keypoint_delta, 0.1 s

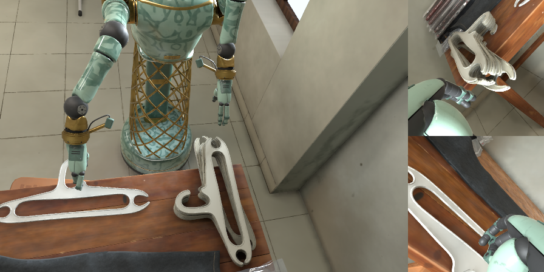R -191 807 406, 0 100 0, 3 0 -100, 32, tips 13 9 91, 13 69 92, 5 37 62. L 184 785 673, 0 100 0, -22 0 98, 81, tips 13 10 103, 18 -89 104, 3 -90 105. Camera 847, 14 80 58, 98 -17 0

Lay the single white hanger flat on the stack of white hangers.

R512501475502500503502500494t500500500i500500500m500500501 L499500500501500500501500500
